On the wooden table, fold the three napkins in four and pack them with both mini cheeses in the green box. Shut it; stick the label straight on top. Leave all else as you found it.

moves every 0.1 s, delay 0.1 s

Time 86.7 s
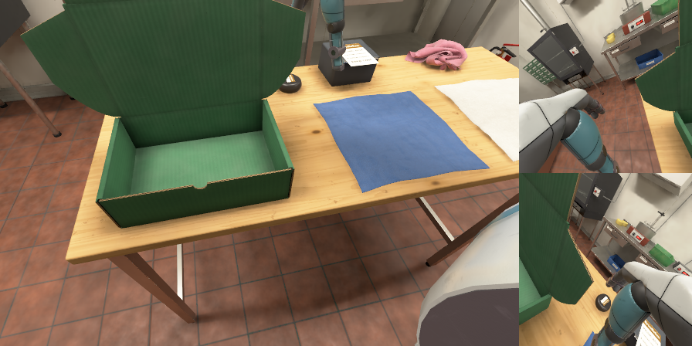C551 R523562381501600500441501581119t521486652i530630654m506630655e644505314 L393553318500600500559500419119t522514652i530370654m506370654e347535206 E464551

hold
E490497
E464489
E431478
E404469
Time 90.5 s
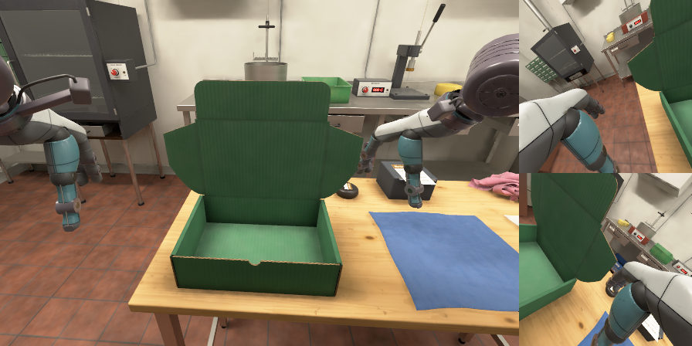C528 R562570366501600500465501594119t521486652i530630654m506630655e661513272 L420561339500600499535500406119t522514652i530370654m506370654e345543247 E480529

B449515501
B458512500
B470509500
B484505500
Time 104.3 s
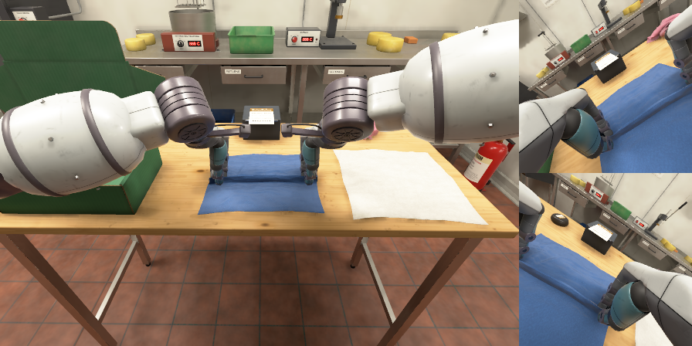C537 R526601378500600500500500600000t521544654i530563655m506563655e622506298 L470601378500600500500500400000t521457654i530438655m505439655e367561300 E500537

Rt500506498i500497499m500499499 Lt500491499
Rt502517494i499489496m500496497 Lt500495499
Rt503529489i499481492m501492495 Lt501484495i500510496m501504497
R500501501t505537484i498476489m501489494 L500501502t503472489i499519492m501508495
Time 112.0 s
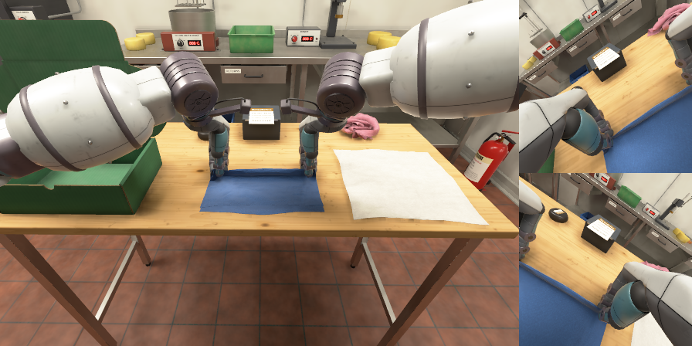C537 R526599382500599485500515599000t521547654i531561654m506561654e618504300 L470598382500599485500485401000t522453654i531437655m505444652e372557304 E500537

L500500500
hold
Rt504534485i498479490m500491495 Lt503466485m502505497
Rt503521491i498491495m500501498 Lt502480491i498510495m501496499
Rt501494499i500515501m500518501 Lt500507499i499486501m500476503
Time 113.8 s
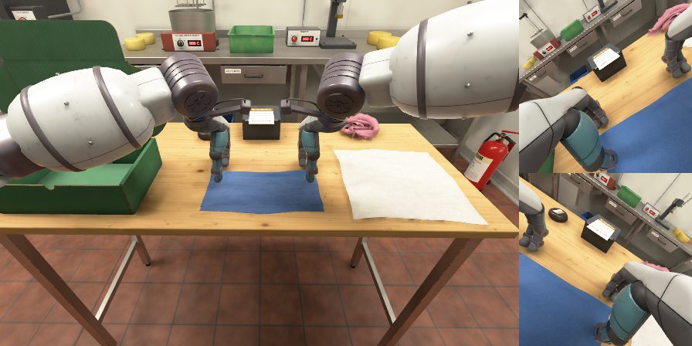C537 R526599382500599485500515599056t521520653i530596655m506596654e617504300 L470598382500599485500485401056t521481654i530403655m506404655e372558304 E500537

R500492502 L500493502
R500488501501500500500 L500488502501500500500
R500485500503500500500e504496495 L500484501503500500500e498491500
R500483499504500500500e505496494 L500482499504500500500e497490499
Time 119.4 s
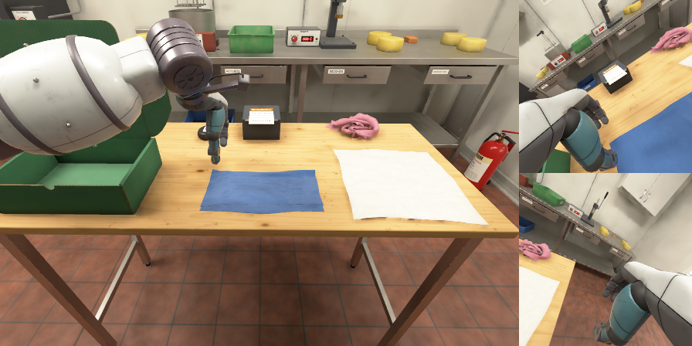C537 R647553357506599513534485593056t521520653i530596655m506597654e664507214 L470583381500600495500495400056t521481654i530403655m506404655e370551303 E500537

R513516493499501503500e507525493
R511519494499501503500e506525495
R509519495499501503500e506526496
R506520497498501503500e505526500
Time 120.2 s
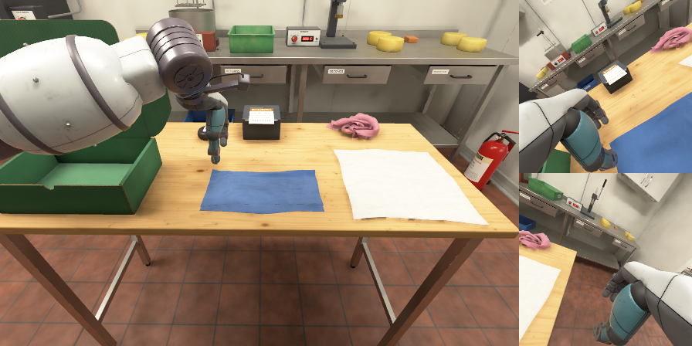C537 R652568354498599510536491593056t521520653i530596655m506597654e668526211 L470583381500600495500495400056t521481654i530403655m506404655e370551303 E500537

R492517505498498503500e502524509
R490515507498498502500e501522512
R488515509499497501500e501518513
R487514509499497501500
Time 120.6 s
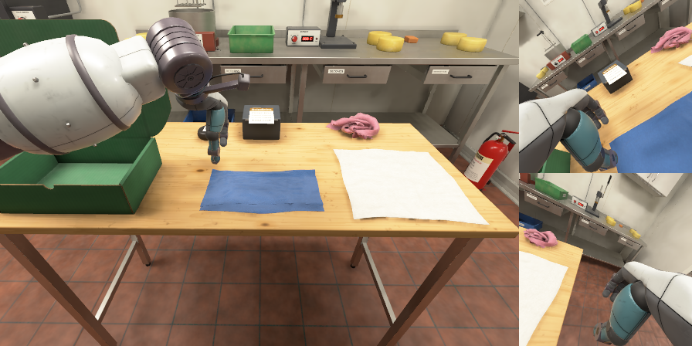C537 R648575357494600508533495594056t521520653i530596655m506597654e669535215 L470583381500600495500495400056t521481654i530403655m506404655e370551303 E500537

R486511509499497501500
R485510510498497501500e499516516 Le500501500
R483509511499496501500e498513517
R481508512499496500500e498512518
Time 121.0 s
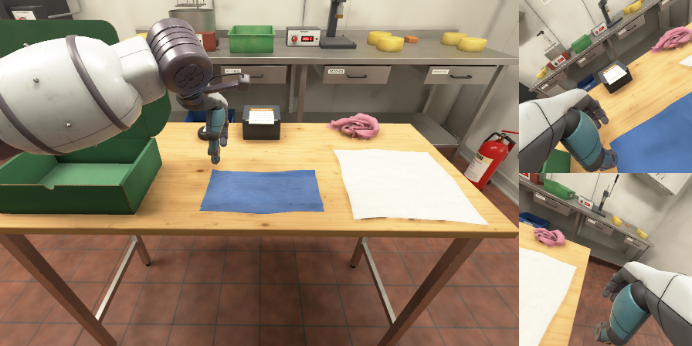C537 R642580361492600506528497596056t521520653i530596655m506597654e668544223 L470583381500600495500495400056t521481654i530403655m506404655e370552303 E500537

R481509512498496500500e497512520
R482505512499496500500e497509518
R483504511499496499500e497507517
R483503510499496499500e497505516
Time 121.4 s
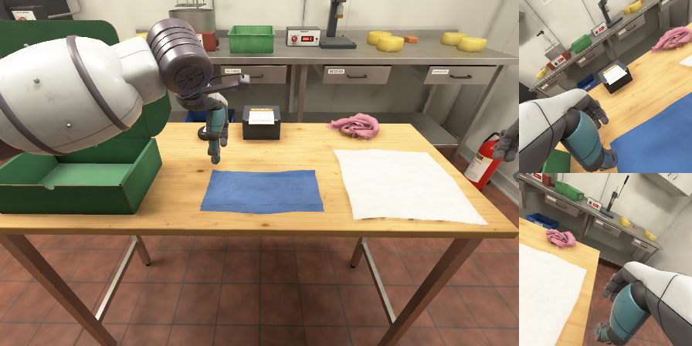C537 R634583366493600503522499597056t521520653i530596655m506597654e667548231 L470583381500600495500495400056t521481654i530403655m506404655e370552303 E500537

R483502510500496499500e497503515
R483501510500496499500e497502514
R483500509499497499500e497502514
R484500509499497499500e496502516
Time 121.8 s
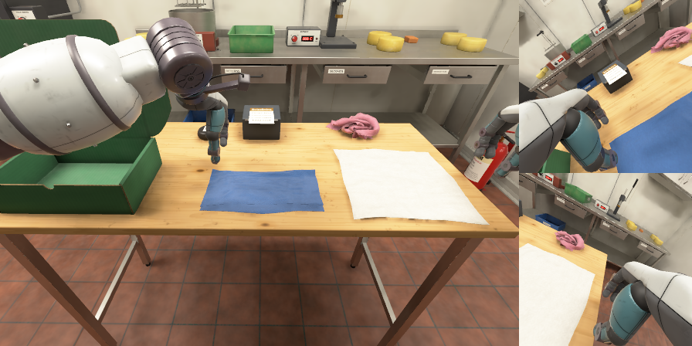C537 R628583370494600502517499598056t521520653i530596655m506597654e666549235 L470583381500600495500495400056t521481654i530403655m506404655e370552303 E500537

R485500509500497499500e496501515
R486499508500497499500e497501511
R487498507500497498500e497500511
R488498507500497498500e497499511
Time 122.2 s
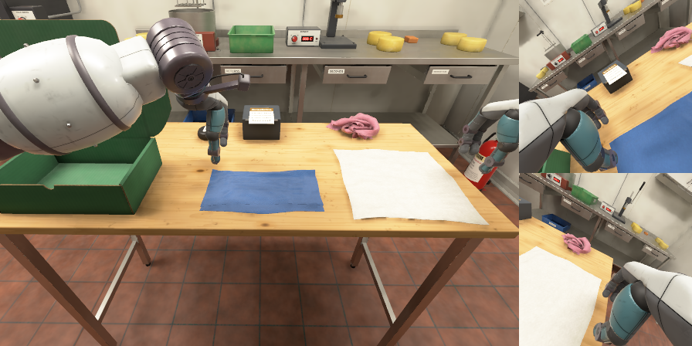C537 R621584373496600501513500599056t521520653i530596655m506597654e664550242 L470583381500600495500495400056t521481654i530403655m506404655e370552303 E500537

R489498506500497499500e497500510
R490498505499497499500e497500510
R491498505500498499500e497499509
R492498504500498499500e498496507
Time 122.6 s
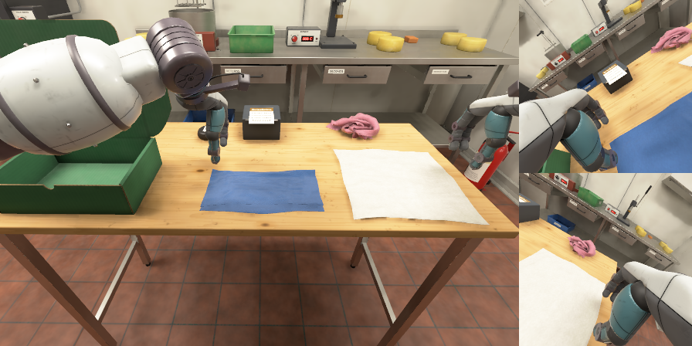C537 R616583376498600500509500600056t521520653i530596655m506597654e663549247 L470583381500600495500495400056t521481654i530403655m506404655e370551303 E500537

R493499503
R494499503500499499500
R495499503500499499500
R497499502500499499500
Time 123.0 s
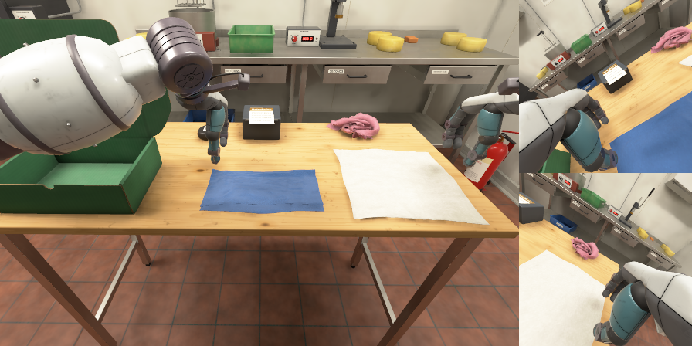C537 R614582377499600500507500600056t521520653i530596655m506597654e662548249 L470583381500600495500495400056t521481654i530403655m506404655e370551303 E500537

R498499501
hold
hold
hold
L504500500
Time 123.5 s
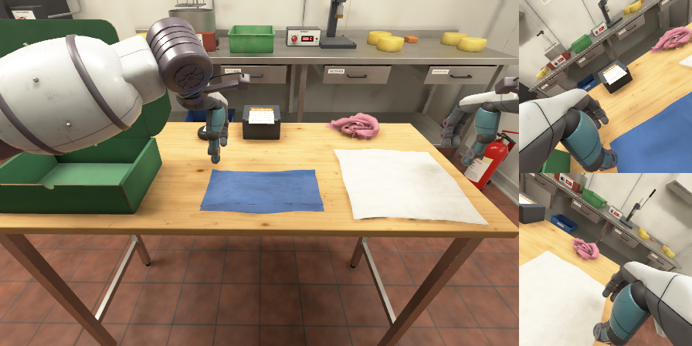C537 R613582377500600500506500600056t521520653i530596655m506597654e662549250 L470583381500600495500495400056t521481654i530403655m506404655e370551303 E500537

L508500500
L511500500
L513500500e508497506
L516500500e511496508
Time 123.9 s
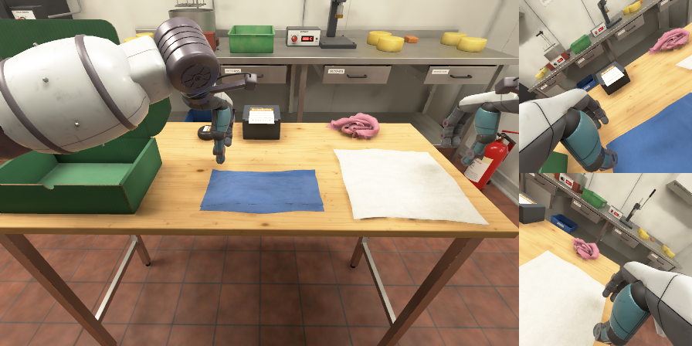C537 R613582377500600500506500600056t521520653i530596655m506597654e662549250 L474583381500600495500495400056t521481654i530403655m506404655e372552305 E500537

L519500500501500500500
R500501500 L522501500
R500502501 L525501500501501500500
R500502501 L527501500
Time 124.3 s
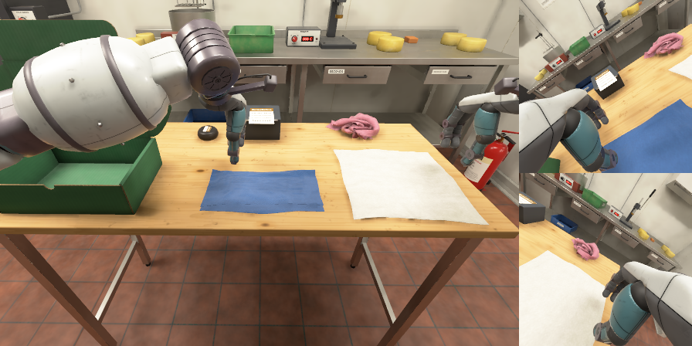C537 R613582378500600500506500600056t521520653i530596655m506597654e662549250 L484583381500600496499496400056t521481654i530403655m506404655e380551310 E500537

R500502500 L530501500e522498513
R500502500 L532501500e525497514
R500503500 L534500499501501500500e527498514
R500504500 L536502499e527501513
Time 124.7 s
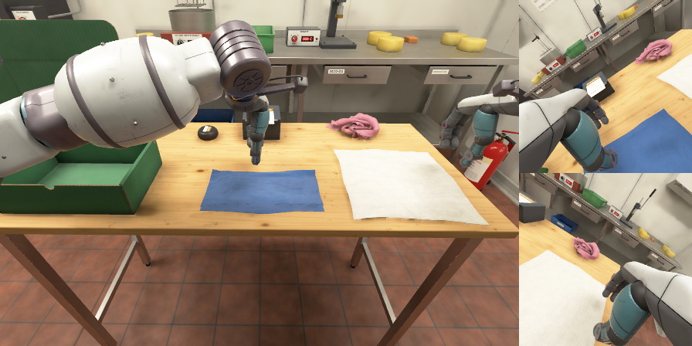C537 R613583378500600500506500600056t521520653i530596655m506597654e662549250 L497583381500600497498497400056t521481654i530403655m506404655e390551316 E500537

R500504500 L537502500501501500500e529500513
R500505500 L537502500e529501512
R500505500 L536502500501500500500e529500511
R500505500 L536503499502501500500e530500510
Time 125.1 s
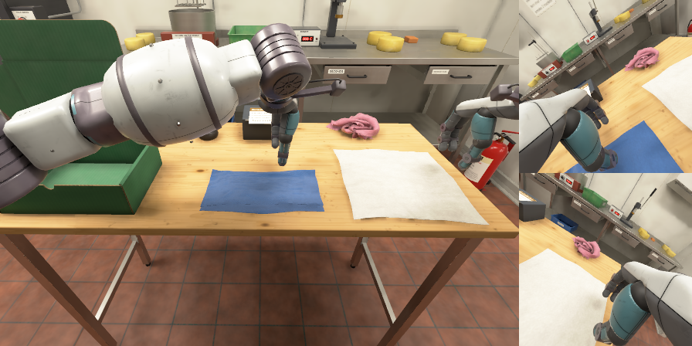C537 R613585378500600500506500600056t521520653i530596655m506597654e662549250 L511584381500600497498497400056t521481654i530404655m506404655e400551320 E500537

R500506499 L536503499e529500509
R500506499 L536503500e529501508
R500506500 L535503500e532501508
R500506501 L535504500501501500500e531500507
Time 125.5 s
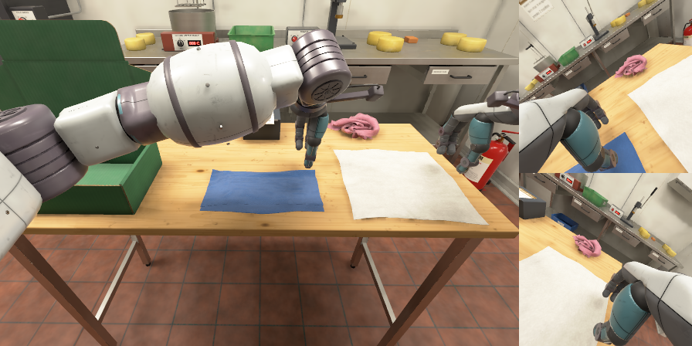C537 R613587378500600500506500600056t521520653i530596655m506597654e662550249 L526586381500600499497499400056t521481654i530404655m506404655e414551325 E500537

R500507500 L535505499e531500506
R500506500 L536505500501501499500e532501505
R500506500 L538507500e534502504
R500507500 L536510499501501500500
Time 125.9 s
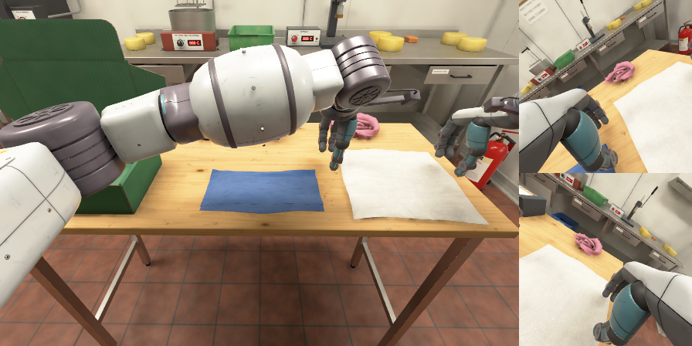C537 R613590378500600500506500600056t521520653i530596655m506597654e662550249 L542587381500600499496499400056t521481654i530404655m506404655e428551327 E500537

R501508500 L533512499501501500500
R500508500 L525513500
R500509500 L518513500
R499510500 L510513500
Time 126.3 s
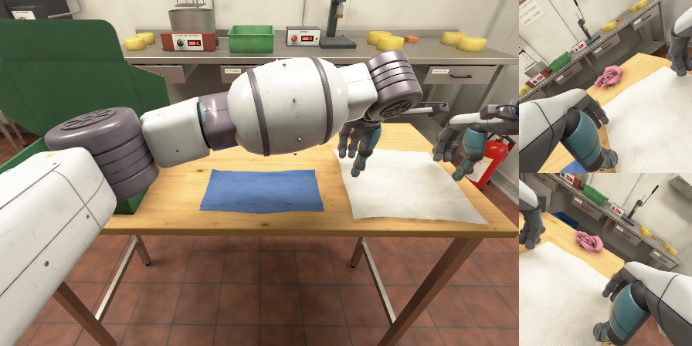C537 R613593378500600500506500600056t521520653i530596655m506597654e662551249 L554593381499600500495500400056t521481654i530404655m506404655e440553328 E500537

R500510500 L504513500500501499500
R500512500 L501512500e497505499
R500513500 L500512500e500503500
R500512500 L500511500
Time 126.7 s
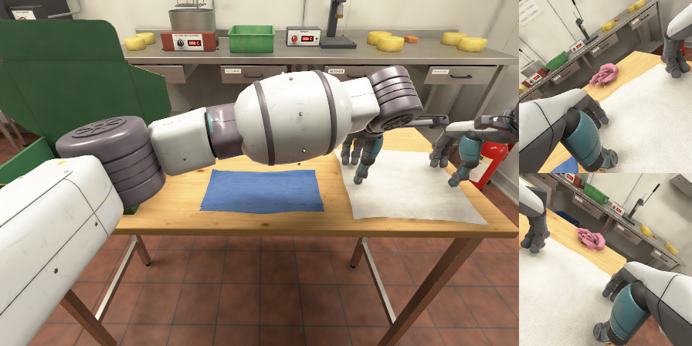C537 R613599378500600500506500600056t521520653i530596655m506597654e662552248 L557599381500600500494500400056t521481654i530404655m506404655e443556328 E500537

R501511500 L500510500
R500506500
hold
L500503500t500499500m499500500
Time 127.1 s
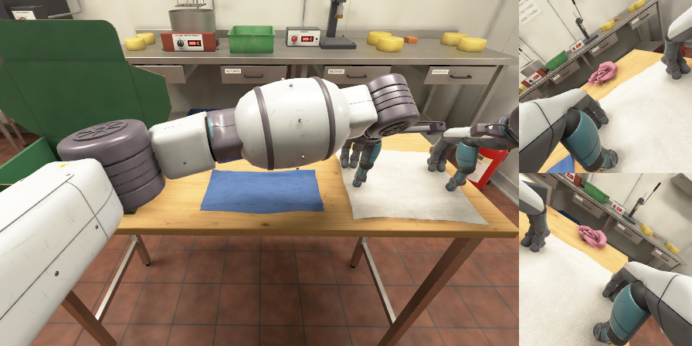C537 R613601378500600500506500600056t521520653i530596655m506597654e662553248 L557600381500600500494500400056t522481654i530404655m506404655e442557328 E500537

hold
Rt500502500i500498499m500499500 Lt500497500i500502500m500502500
Rt500505500i500494499m500496500 Lt500494500i500506500m500505500
R500503501i500495500
Ri500496500m500496500 Li500506500m500505500
Rt500505500i500496500m500496500 Lt500495500i500506500m500505500
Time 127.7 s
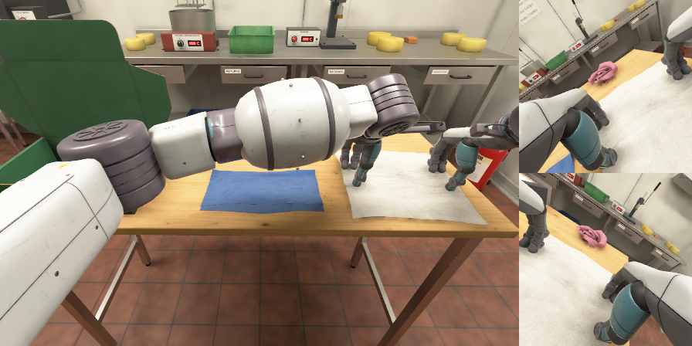C537 R613601378500600500506500600050t521522653i530591654m506593654e662553249 L557600381500600500494500400048t521478654i530409655m506408654e442557328 E500537

Ri500496500m500496500 Lt500495500i500506500m500505500
Ri500496500m500496500 Lt500494500i500506500m500505500
Rt500505500i500496500m500496500 Lt500494500i500506500m500505500
Ri500496500m500496500 Lt500493499i500506500m500505500
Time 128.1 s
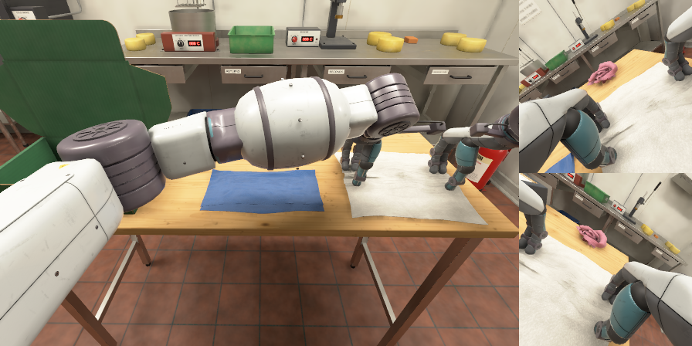C537 R613601378500600500506500600044t521523653i530587654m506588654e662553249 L557600381501600500494500400040t521475654i530416655m506414654e442557328 E500537

Rt500506500i500496500m500496500 Lt500492499i500506500m500505500
Rt500506500i500496501m500496501 Lt500493499i500506499m500505500
Rt500506500i500496501m500496501 Lt500495500i500507500m500505500
Rt500507500i500495500m500495500 L500503500500500501500t500496500i500506500m500505500
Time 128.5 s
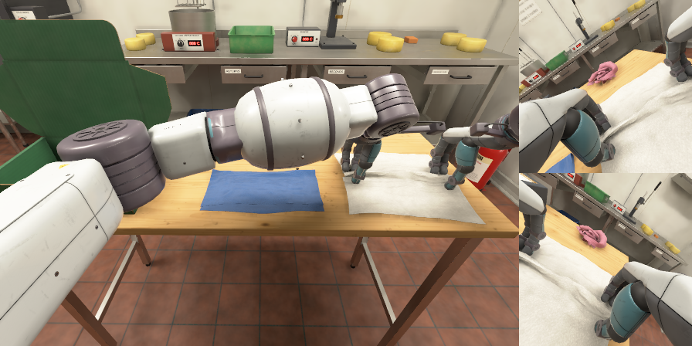C537 R613601378500600500506500600036t521526654i530582655m506584655e662553249 L557600381501600500494500400026t521468653i530423655m506421654e442557328 E500537

Rt500506500i500493500m500494500 Lt500495500i500505500m500505500
Rt500506500i500493500m500494500 L500504501t500495500i500506500m500505500
Rt500507500i500494500m500495500 Lt500494500i500506500m500505500
Rt500507499i500493499m500494499 Lt500493500i500506500m500505500
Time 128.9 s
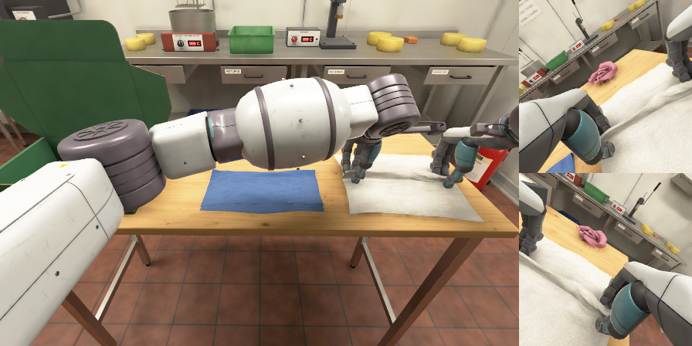C537 R613601378500600500506500600024t521532654i529575655m506577655e662553249 L557600381500600500494500400016t521465654i530430655m506427655e443557328 E500537

Rt500508499i500493499m500494499 Lt500493500i500507500m500505500
Rt500508499i500494500m500495500 Lt500492499i500507499m500505500
R501504501i500495500m500496500 Lt500491499m500505500
Rt500506500i500495500m500496500 Lt500491499m500505500
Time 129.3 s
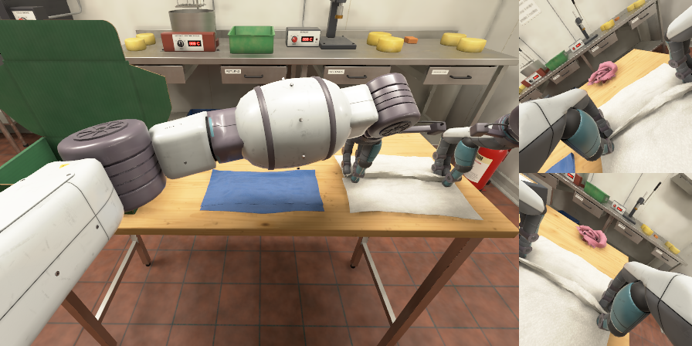C537 R613601378500600500506500600011t521538653i529568655m506570654e662553249 L557600381500600500494500400004t521460654i530438655m506433655e443557328 E500537

Rt500506500i500494500m500495500 Lm500505500
Rt500507499i500495499m500496500 Lt500491499m500504500
Rt500508499m500495500 Lt500491499
Rt500508499m500495500 Lt500490499
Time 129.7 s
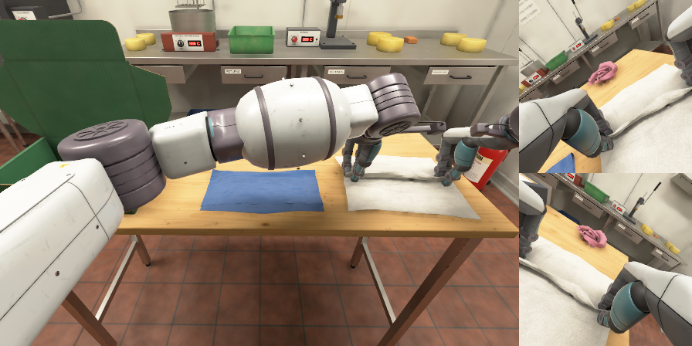C537 R613601378500600500506500600001t521541654i529560654m506565654e662553249 L557600381500600500494500400000t521457655i530437655m506438655e443557328 E500537

Rt501506498i500498499m500499499 Lt501491498i500504499m500502499
Rt502520494i500490496m500496497 Lt502478493i499514495m501506497
R500503502t504532488i499482492m501493495 L500503502t504467486i498522490m501510494
R500500501t504537485i498479490m501491496e500495501 L500501501t504462483i498525488m501511493
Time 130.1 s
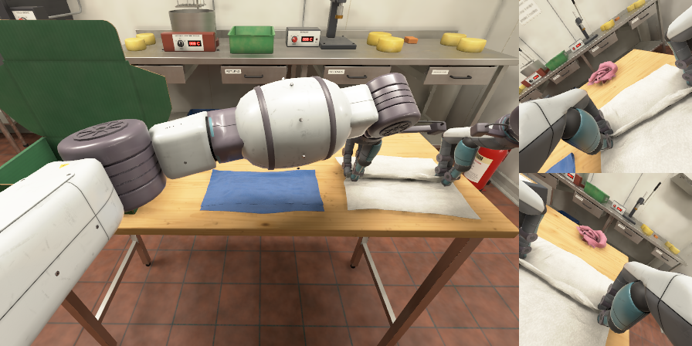C537 R613601378500600500506500600000t521542654i530559654m506560652e662553249 L557600381500600500494500400000t521454655i531437655m506439655e443557328 E500537

R501496501 L500497501m501511494
R501492501 L500492501
R500487500 L500487500
R500484499 L500484499
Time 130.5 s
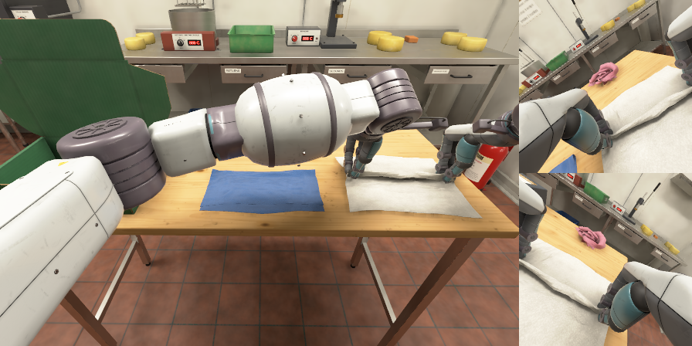C537 R613599378500600500506500600000t521544653i531561654m507558652e662551248 L557598381500600500494500400000t521453654i530437655m508440654e443556328 E500537

R500482499 L500482499
R500481500 L500480500e501487501
R499478500 L500478500e501485501
R499476499500499500500 L500476499e501486501
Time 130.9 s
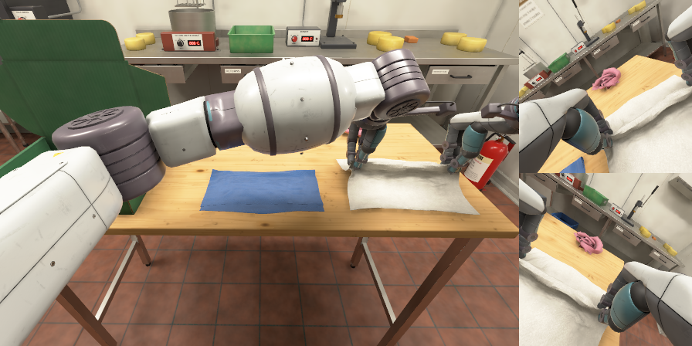C537 R613590377500600500506500600000t521544653i531561654m507558652e662550249 L556589381500600500494500400000t521453654i530437655m508439654e443551328 E500537

R499475497 L499475496500499500500e501487501
R500474496 L499474494e501486501
R499472495500499500500 L499473493500499500500e501484501
R498474493 L498473492
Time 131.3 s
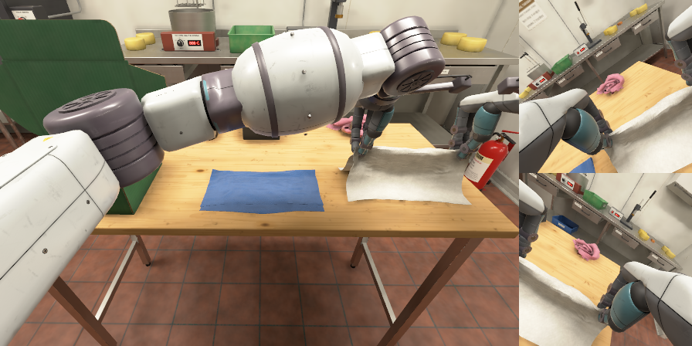C537 R613580376500600500505500600000t521544653i531561654m507558652e662548249 L556579379500600500495500400000t521453654i530437655m508439654e443546328 E500537

R498476491 L498476490500499500500
R498479491499499500500 L498479489
R499483491 L498483488
R498488490500499500500 L498488488499499500500
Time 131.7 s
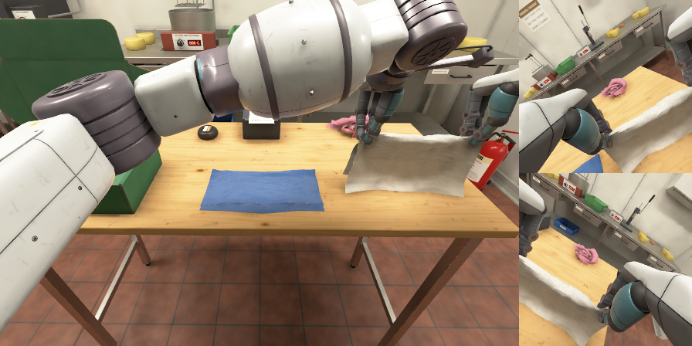C537 R612569373500600500504500600000t521544653i531561654m507558652e662546248 L555569375500600501496501400000t521453654i530437655m508439654e443541329 E500537

R498493489 L498493487
R498496487500499500500 L498496485500499500500e497491500
R498498485 L498498483e493481499
R498498482500499500500 L497498481500499501500e494481499
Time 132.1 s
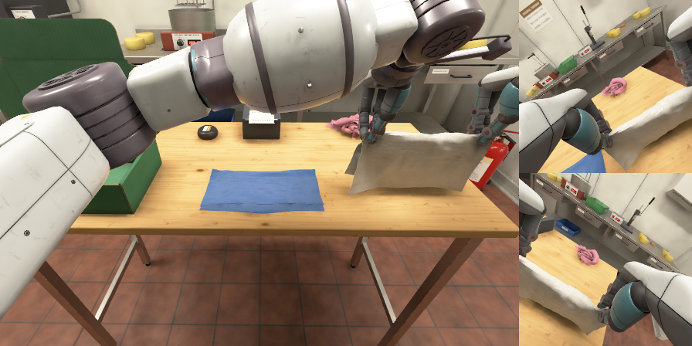C537 R611567367500600500503500600000t521544653i531561654m507558652e664544245 L555566369500600500497500400000t521453654i530437655m508439654e442538328 E500537

R498498480 L497498478e495485499
R498500479499499500500 L498500477499499500500e495484499
R498499480 L498498478e494481498
R498500481 L497499479e495484498
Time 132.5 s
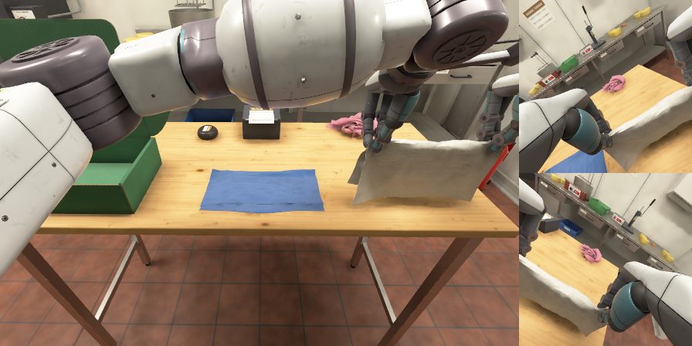C537 R610566359500600500501500600000t521544653i531561654m507558652e666543238 L553565360500600500499500400000t521453654i530437655m508439655e439531328 E500537

R498499482500499500500 L498498482500499500500e497484498
R498501484 L498501484e498485498
R499500488 L499500487e499487498
R499500491 L499499490
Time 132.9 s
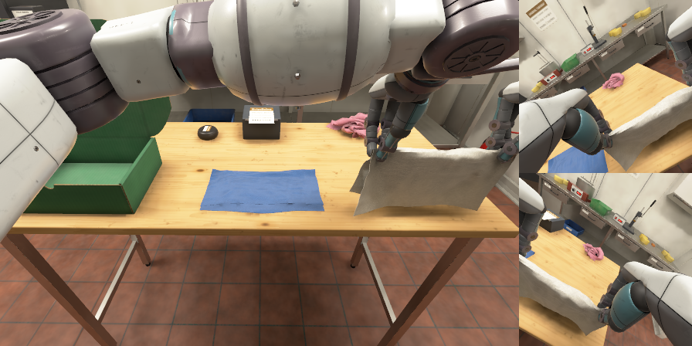C537 R609566352501600500500500600000t521544653i531561654m507558652e667542231 L553565352500600501500501400000t521453654i530437655m508439655e437524327 E500537

R500500494 L499500494
R500500498
hold
L500501500
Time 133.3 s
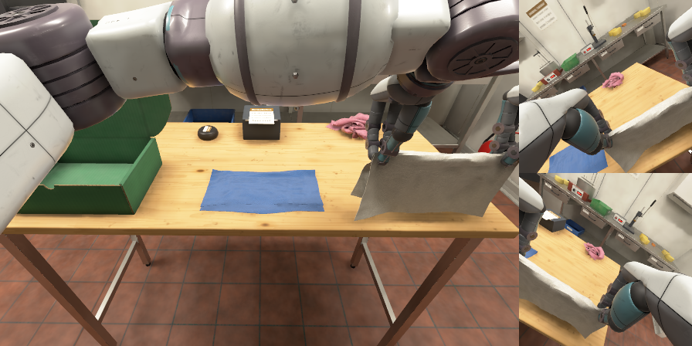C537 R609566350500600500500500600000t521544653i531561654m507558652e668541229 L552565350500600500500500400000t521453654i530437655m508439655e437523327 E500537

hold
L500500500
hold
hold
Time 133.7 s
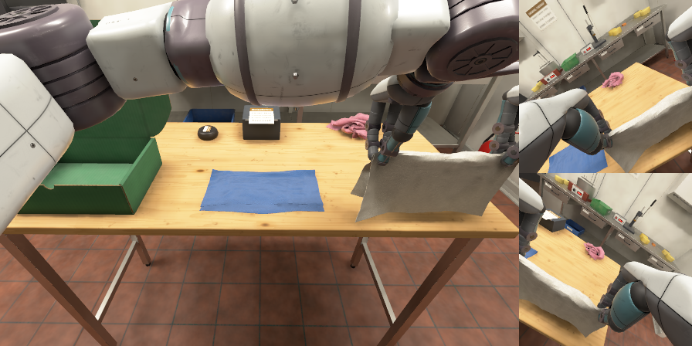C537 R609566350500600500500500600000t521544653i531561654m507558652e668541229 L552566350500600500500500400000t521453654i530437655m508439655e437523327 E500537

hold
hold
R500502501499500500500 L500502501499500500500
R500505503498500500500 L500505503498500500500
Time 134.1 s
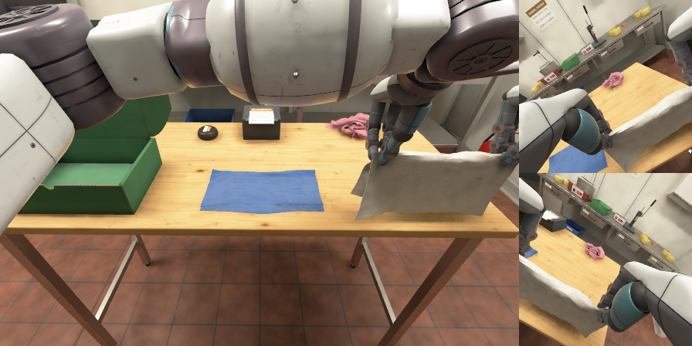C537 R609566350500600500500500600000t521544653i531561654m507558652e667541229 L552566350500600500500500400000t521453654i530437655m508439655e437523327 E500537

R500509505497500500500 L500509505496500500500
R500511508496500500500 L500512507495500500500
R500513510495500500500 L500513510495500500500
R500514512495500500500 L500513513495500500500
